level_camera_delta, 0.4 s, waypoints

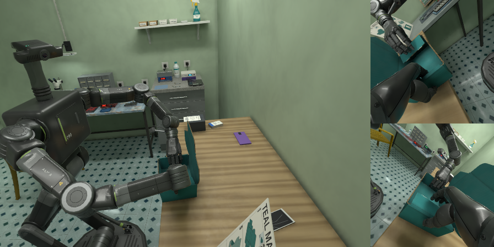R -93 625 703, -3 96 26, -12 -26 96, 62, tips 15 14 127, 21 88 128, 4 92 126, -12 94 122, -28 95 107. L -123 676 911, 1 100 -1, -6 1 100, 3, tips 16 -41 121, 18 -59 124, 4 -59 123, -12 -59 120, -28 -58 109. Base. Camera 1548, -4 44 90, 100 8 0

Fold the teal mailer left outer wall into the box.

R500500504497500500467t502524497i499489500m500495500r500500500l500500500 L499511500501500501498t504469482i502520491m500508497r500502500l501501499 B500500500
